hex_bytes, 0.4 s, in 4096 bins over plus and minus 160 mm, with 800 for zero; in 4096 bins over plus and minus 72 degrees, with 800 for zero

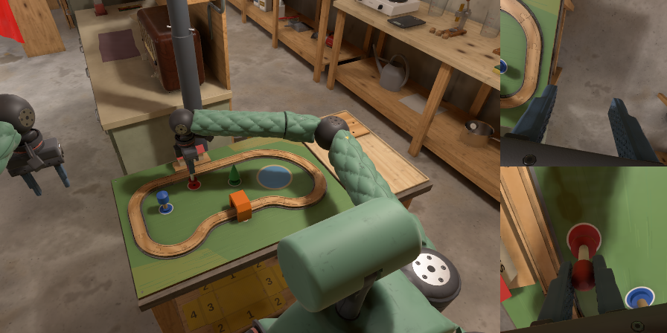R -236 863 924, 0 100 0, 41 0 -91, 20. L -502 601 586, 0 100 0, -91 0 -42, 54. Base. Camera 965, -1 68 73, 100 2 0

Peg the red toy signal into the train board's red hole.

802804811800800800EBE802804801800800800813800800800
